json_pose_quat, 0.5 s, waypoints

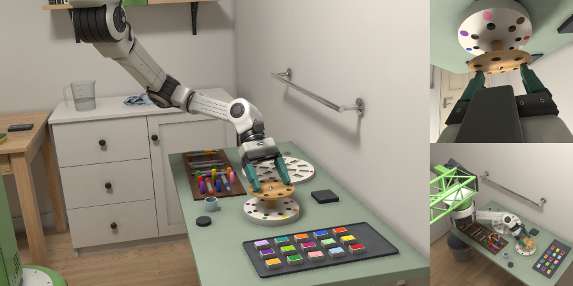R 731 -180 851, 16 -70 -70, 97 23 0, 80. Base. Camera 402 -1222 1334, 16 93 -32, 98 -19 -5
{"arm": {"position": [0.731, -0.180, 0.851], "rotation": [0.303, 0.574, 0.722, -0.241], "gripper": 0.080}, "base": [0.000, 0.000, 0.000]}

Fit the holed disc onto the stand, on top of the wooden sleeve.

{"arm": {"position": [0.731, -0.180, 0.843], "rotation": [0.303, 0.574, 0.722, -0.240], "gripper": 0.070}}
